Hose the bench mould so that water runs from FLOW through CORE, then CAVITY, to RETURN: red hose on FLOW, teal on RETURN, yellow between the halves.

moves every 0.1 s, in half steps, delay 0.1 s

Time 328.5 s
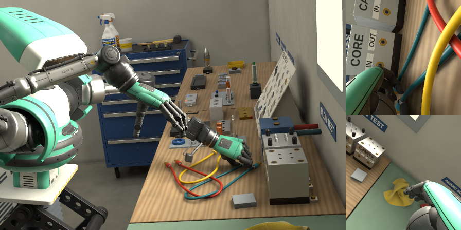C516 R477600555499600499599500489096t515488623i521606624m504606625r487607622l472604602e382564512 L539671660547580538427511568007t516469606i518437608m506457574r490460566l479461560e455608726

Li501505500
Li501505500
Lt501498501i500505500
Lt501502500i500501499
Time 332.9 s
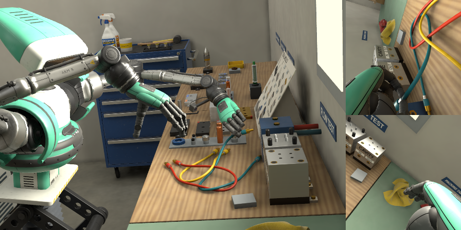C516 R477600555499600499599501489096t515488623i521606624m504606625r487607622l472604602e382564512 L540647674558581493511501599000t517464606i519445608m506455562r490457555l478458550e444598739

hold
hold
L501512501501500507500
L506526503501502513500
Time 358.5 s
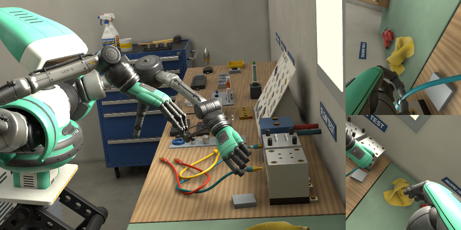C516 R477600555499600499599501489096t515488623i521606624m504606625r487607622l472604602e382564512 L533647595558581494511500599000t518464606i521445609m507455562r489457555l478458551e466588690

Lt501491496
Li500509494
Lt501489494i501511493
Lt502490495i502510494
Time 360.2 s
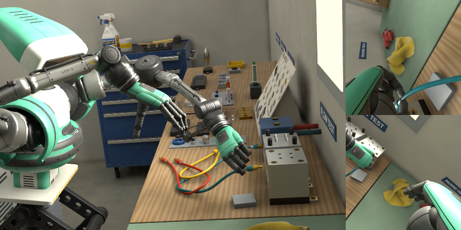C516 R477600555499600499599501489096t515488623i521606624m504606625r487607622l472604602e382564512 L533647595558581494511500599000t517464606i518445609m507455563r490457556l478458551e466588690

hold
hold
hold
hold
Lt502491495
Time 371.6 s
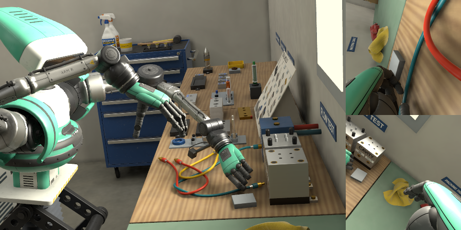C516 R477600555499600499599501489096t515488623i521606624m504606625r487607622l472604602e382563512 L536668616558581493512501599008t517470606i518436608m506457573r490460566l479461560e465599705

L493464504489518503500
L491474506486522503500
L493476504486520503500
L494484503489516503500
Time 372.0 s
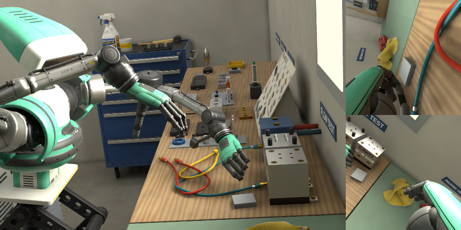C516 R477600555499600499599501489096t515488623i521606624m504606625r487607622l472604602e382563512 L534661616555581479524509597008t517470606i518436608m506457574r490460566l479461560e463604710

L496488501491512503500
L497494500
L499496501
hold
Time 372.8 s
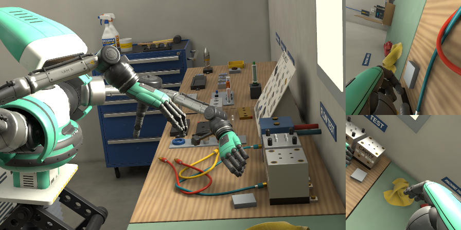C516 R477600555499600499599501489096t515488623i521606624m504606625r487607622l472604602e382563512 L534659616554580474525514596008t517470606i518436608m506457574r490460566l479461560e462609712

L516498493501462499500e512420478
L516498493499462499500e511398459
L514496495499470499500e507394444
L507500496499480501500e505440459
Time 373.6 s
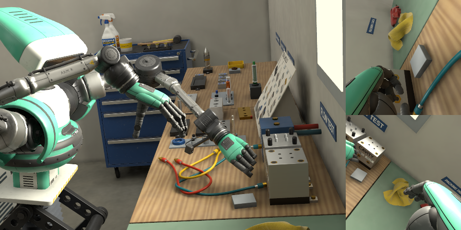C516 R477600555499600499599501489096t515488623i521606624m504606625r487607622l472604602e382563512 L539659615560580497486514598008t517470606i518436608m506457574r490460566l479461560e465590704

L510496496500480500500
L504498496499488499500
hold
hold
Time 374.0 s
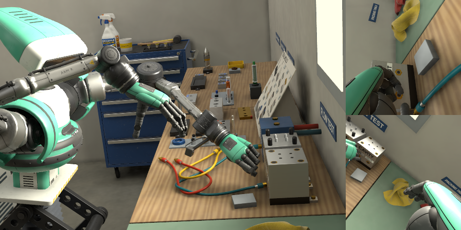C516 R477600555499600499599500489096t515488623i521606624m504606625r487607622l472604602e382563512 L541658614560580504475514596008t517470606i518436608m506457574r490460566l479461560e465596704

hold
L506524503499500499500
L511546503497500497500
L511552503
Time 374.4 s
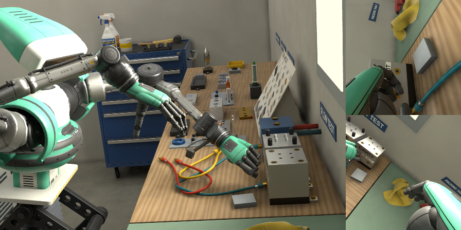C516 R477600555500600499599500489096t515488623i521606624m504606625r487607622l472604602e382563512 L542662615560580503475515596008t517470606i518436608m506457574r490460566l479461560e465598704

L508540503496500499500
L504532501
L501528501
L500516500
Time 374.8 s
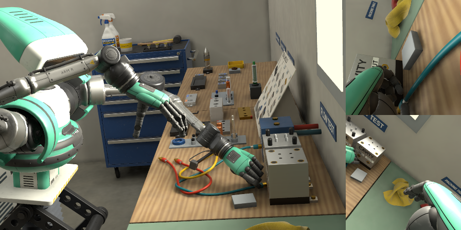C516 R477600555499600499599501489096t515488623i521606624m504606625r487607622l472604602e382563512 L544670615561579502475517595008t517470606i518436608m506457574r490460566l479461560e465606703

hold
hold
Lt502498501i501503500
Lt502496501i501505500
Li501505500
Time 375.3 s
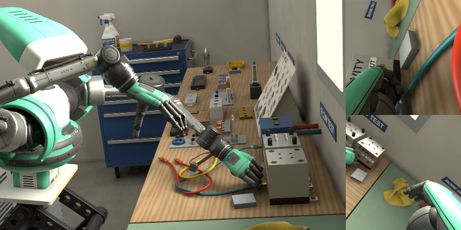C516 R477600555499600499599500489096t515488623i521606624m504606625r487607622l472604602e382563512 L544671615561579502475517595006t516469606i518438608m506457574r490460566l479461560e465607703

Li500505500
Lt501498500i500505499
Lt501498500i500505499
Lt502500499i501503498
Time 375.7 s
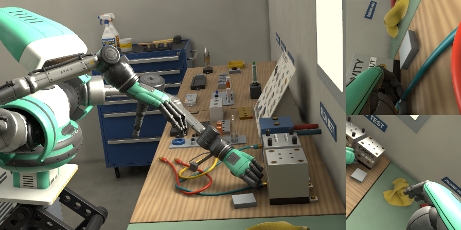C516 R477600555499600499599500489096t515488623i521606624m504606625r487607622l472604602e382563512 L544671615561579502475517595001t516465606i518442608m506457574r490460566l479461560e465607703

Lt502492495i502510494m500500498r500500498l500500498
Lt503485492i503516490m500500497r500500497l501500497
Lt503483491i504517489m500500497
Lt503483491m500500497r500500497l501499497
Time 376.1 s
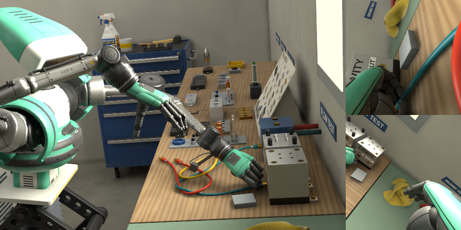C516 R477600555499600499599500489096t515488623i521606624m504606625r487607622l472604602e382563512 L544671615561579502475517595000t517465605i519444608m506457572r490460564l479461557e465607703

Lt503482490i503518488m500500497r500500497
Li504518488m500500497l500500498
Lm500500497r500500497l500500498
hold
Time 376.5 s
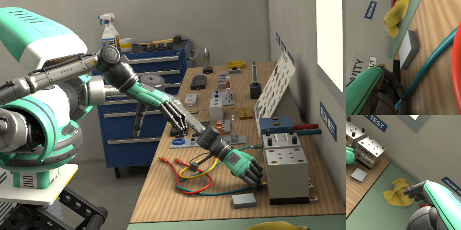C516 R477600555499600499599500489096t515488623i521606624m504606625r487607622l472604602e382563512 L544671615561579502475517595000t516465606i519445608m506457568r490460561l479460555e465607703

L496500499m500500497r500499497l500499498
L479492495
L462476490501500499500
L461440488503500494500t503485492i503515490m500499498r500499498l500499498
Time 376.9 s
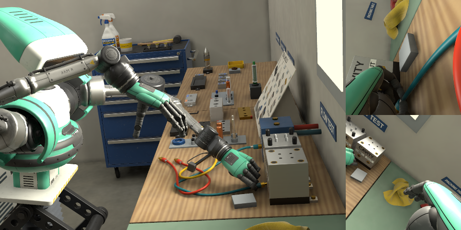C516 R477600555499600499599501489096t515488623i521606624m504606625r487607622l472604602e382563512 L541670614561579502475517595000t516465606i519445609m506457565r490459558l479460553e465607704

L469408491504502487500t502488494i502512492m500499498
L482386493507504476500t502490496i502511494m500499498
L492380494510506468500t502491496i501510494m500499499r499499499l500499499e497454517
L497378491512506463500t501490495e498450507
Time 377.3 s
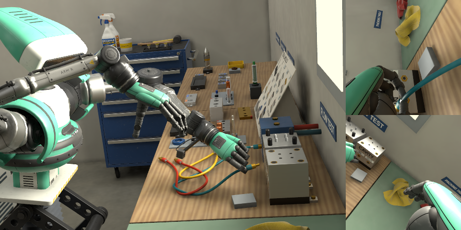C516 R477600555499600499599500489096t515488623i521606624m504606625r487607622l472604602e382563512 L536654613568573503478517596000t517465606i521445609m506456563r490459556l478459551e464602709

L496382484513508462500t501491496r499498499e497448503
L494398459516518468500e503452480
L491428436517526480500r500499500e506446460
L494488436517526506500e508450448
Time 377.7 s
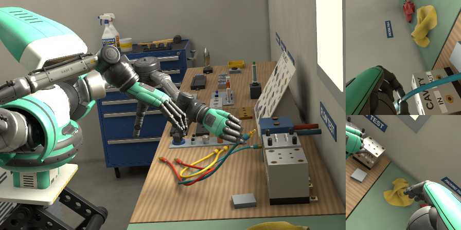C516 R477600555499600499599500489096t515488623i521606624m504606625r487607622l472604602e382563512 L535628607586551502492510599000t517465606i519445609m506455563r490457555l478458550e463592709

L495542446514524529500e507452438
L501572463511520540500t502489494i502511493e507470438
L503572477508512543500t502487493i503513492e506498449
L502568487504508541500t502484491i502515489e510530462
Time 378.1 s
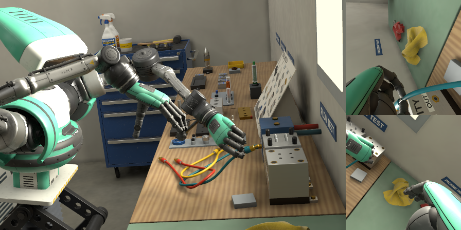C516 R477600555499600499599501489096t515488623i521606624m504606625r487607622l472604602e382564512 L534636596575566495507500600000t517464606i521445609m506455563r490457556l478458550e465583697

L499558493502506534500t502483490i500517488e510542473
L499540496502506523500t503481489i503518487
L497516497
Lt503485492i503515490
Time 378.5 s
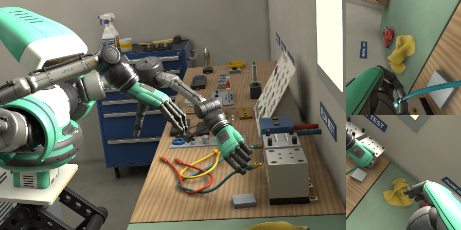C516 R477600555499600499599501489096t515488623i521606624m504606625r487607622l472604602e382563512 L534647595559580494511500599000t517464606i519445609m506455563r490457556l478458550e466589690

Lt502489495i502512493m500500499r500500499
L499500501t502491496i502510494
hold
L500502500500500503500
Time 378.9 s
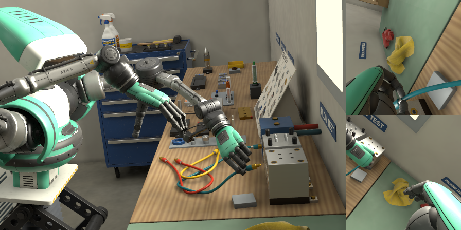C516 R477600555499600499599500489096t515488623i521606624m504606625r487607622l472604602e382563512 L534647595559581494511500599000t517464606i520445609m506455562r490457555l478458550e467590690

L500508500500498508500
L500518500501494516500
L501528501502492525500
L503536503504490533500
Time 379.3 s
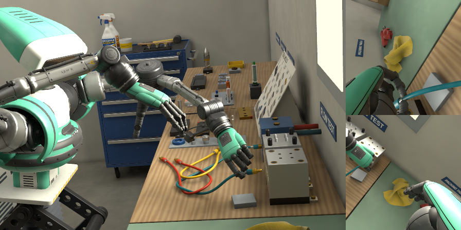C516 R477600555499600499599500489096t515488623i521606624m504606625r487607622l472604602e382563512 L534650595553585496508500600000t517464607i521445609m506455562r490457555l478458550e467592689

L504538501504490533500
L504534501502490528500
L508526500503492520500
L513516499501496513500
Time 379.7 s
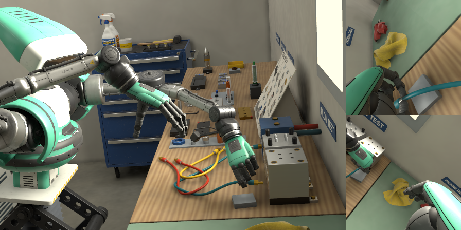C516 R477600555499600499599501489096t515488623i521606624m504606625r487607622l472604602e382563512 L534658596533594501502499600000t517464607i521445609m506455562r490457555l478458550e467599682

L509508497
hold
hold
hold
hold
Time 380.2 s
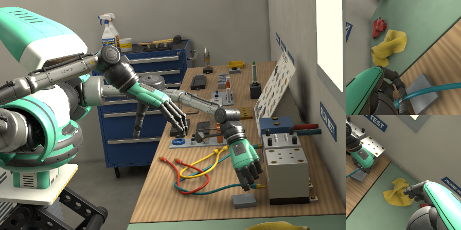C516 R477600555499600499599501489096t515488623i521606624m504606625r487607622l472604602e382563512 L536660595529596501501498600000t517464607i521445609m506455562r490457555l478458550e467602677

L501498501500494494500
L503498500500490489500
L503496500499490487500
L500498500497492489500e503478514
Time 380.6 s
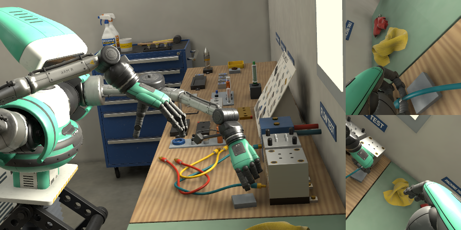C516 R477600555499600499599501489096t515488623i521606624m504606625r487607622l472604602e382563512 L536660595533594503497498600000t517464607i521445609m506455562r490457555l478458550e467600679

hold
L500498500500498497500
hold
hold
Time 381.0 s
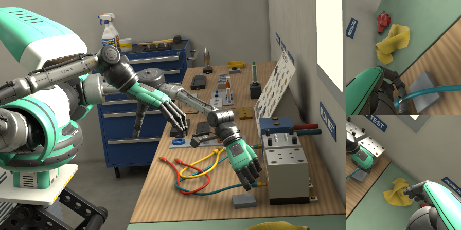C516 R477600555499600499599501489096t515488623i521606624m504606625r487607622l472604602e382564512 L536660595537593503493499600000t517464607i521445609m506455562r490457555l478458550e467597681

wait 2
L499500499499500499500
L499502499500500497500
L503502497500498497500
L506502497
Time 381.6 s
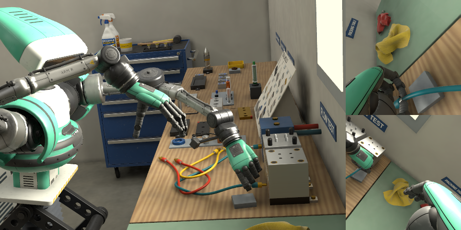C516 R477600555499600499599501489096t515488623i521606624m504606625r487607622l472604602e382563512 L537660595539592503493499600000t517464607i521445609m506455562r490457555l478458550e467597681

L507504496
L509502497
L511500500
L514498503500500497500
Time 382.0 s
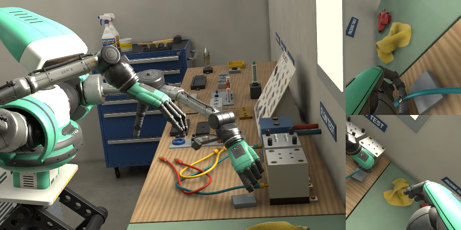C516 R477600555499600499599501489096t515488623i521606624m504606625r487607622l472604602e382563512 L538660594539592503492500600000t517464606i521446609m506455562r490457555l478458550e467598679

L514500503502500484500m500500501r500500501
L517500503503500472500t502489494i500511493l500500501
L517500503503500466500t502487493i500513491
L515500504502500467500t502485492i501515490
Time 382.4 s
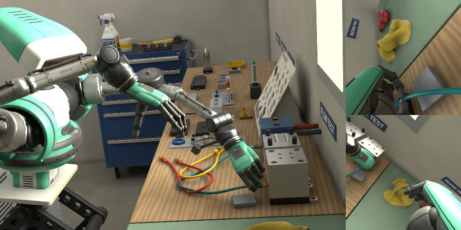C516 R477600555500600499599500489096t515488623i521606624m504606625r487607622l472604602e381563512 L540661595547588504492499600000t517465606i520445609m506455562r490457556l478458550e467597680

L520498506500500477500t503483491i504517488
L527496507t503481490i504518487e501512501
L534496512t503481489i504519486
L539496515i504519486
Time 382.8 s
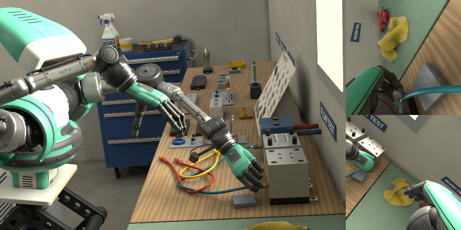C516 R476600555500600499599500489096t515488623i521606624m504606625r487607622l472604602e381564512 L541661594560580504494500600000t517465605i519445609m506455563r490457556l478458551e467594680

L539496515
hold
L522498509
L514498506
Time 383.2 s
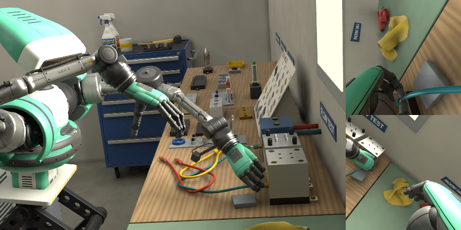C516 R476599555500600499599500489096t515488623i521606624m504606625r487607622l472604602e381564512 L542661594560580504494500600000t517465605i519445608m506455563r490457556l478458551e467596680

L503498503
L494500500
L493500498
hold
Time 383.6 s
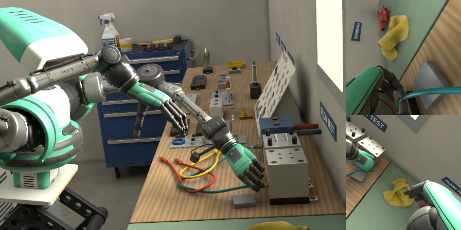C516 R477600555499600499599501489096t515488623i521606624m504606625r487607622l472604602e382564512 L542661594560580505493500600000t517465605i519445609m506455563r490457556l478458551e467594681

hold
hold
L500500500
L501500499t503481490
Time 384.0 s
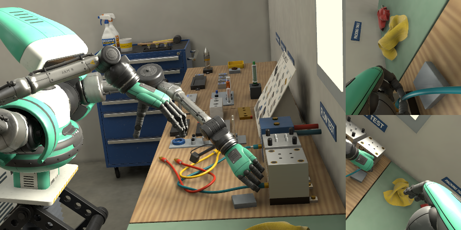C516 R477600555499600499599501489096t515488623i521606624m504606625r487607622l472604602e382564512 L542661594560580505493500600000t517465606i519445609m506455563r490457556l478458551e467594681

Lt503486493i503513490m500501503r500501502l501501501
Lt502497499i501501496m500502507r500504504l501502505
Lt501504501i499493498m500501507r500502508
L500500500t501506502i499491499r500501507
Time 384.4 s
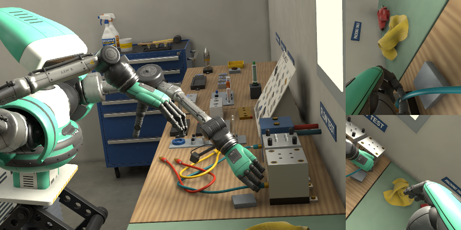C516 R477600555499600499599500489096t515488623i521606624m504606625r487607622l472604602e382564512 L542661594560580505493500600000t517465605i519444608m506457567r490460559l478459554e467595681

Li499492500m500500503r500500505
Lt500503500i499497500m500500502l500500502
Lt500500499m500500504r500500502
Li500501500r500500501
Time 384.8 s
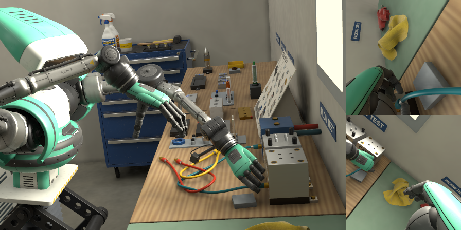C516 R477600555499600499599501489096t515488623i521606624m504606625r487607622l472604602e382564512 L542661594560580505493500600009t517470607i518436608m506457571r490460565l478460557e467595681

Ll500500501
hold
hold
L496476501l500501501
L490452504
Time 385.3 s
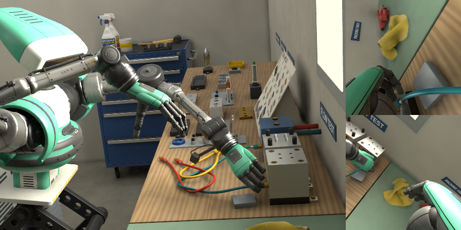C516 R477600555499600499599501489096t515488623i521606624m504606625r487607622l472604602e382564512 L542661594560580505493500600008t517470606i518436608m506456574r490460566l478460558e467595681

L480432522500494500500
L472432546501488501500l501500501
L476446579500480500500
L483468606500474500500
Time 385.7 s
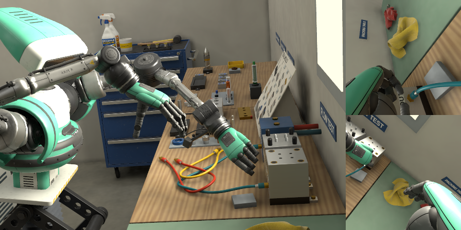C516 R477600555499600500599501489096t515488623i521606624m504606625r487607622l472604602e382564512 L537648600560580508487499599008t518469606i518436608m506456574r490460566l478461559e466586688

L485482620500470503500e477470592
L485490623500468503500e473476587
L484496624501468501500
L484498624501470501500
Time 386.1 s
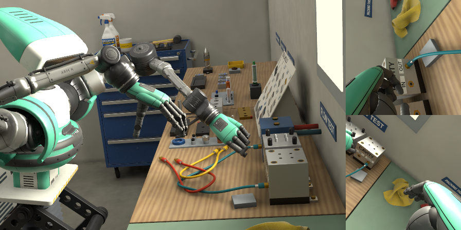C516 R477600555499600500599501489096t515488623i521606624m504606625r487607622l472604602e382564512 L535644622557580518470500595008t518469606i518436608m506456574r490460566l479461560e462579706

L485500623501470501500
L487502624501470501500e456500579
L487504624501470501500e454502573
L485506623501470501500e452508569
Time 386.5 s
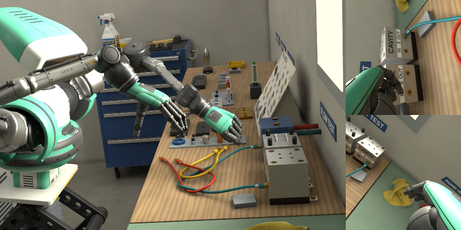C516 R477600555499600500599501489096t515488623i521606624m504606625r487607622l472604602e382563512 L531644651551580531448500586008t517469606i518436608m506456574r490460566l479461560e454579723

L484518621501468501500e454516562
L487524619500468500500e454526559
Re501498501 L487538616501466501500e455544554
L488544612501466501500
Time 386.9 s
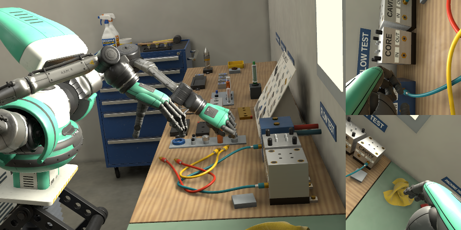C516 R477600555499600500599500489096t515488623i521606624m504606625r487607622l472604602e382564512 L528648676543581541431501572008t517469606i518436608m506456574r490460566l479461560e444583737

L489544600501470501500
L490538585500474500500
L492528564500480500500
L494520545500486500500
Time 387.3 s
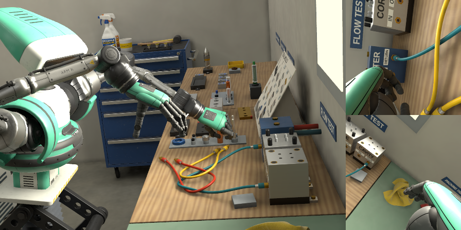C516 R477600555499600499599501489096t515488623i521606624m504606625r487607622l472604602e382564512 L526657696533581548417500556008t517469606i518436608m506456574r490460566l479461560e436590745

L498510524
L500504508
hold
hold
L505514511500498500500t500504500i500496500
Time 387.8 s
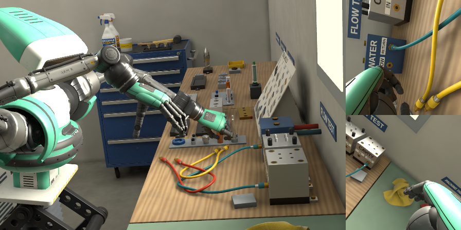C516 R477600555499600499599501489096t515488623i521606624m504606625r487607622l472604602e382564512 L525659700531581550415500553008t518469606i518436608m506456574r490460566l479461560e434592747

L514530523
L517540529
L515536524
L508532517501500499500
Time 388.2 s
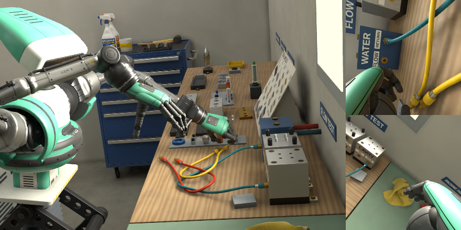C516 R477600555499600499599501489096t515488623i521606624m504606625r487607622l472604602e382564512 L528665704530581550414500552014t518473606i518433608m506456574r490460566l479461560e435594747

L503526509
L500522503
L501520501
L500512500
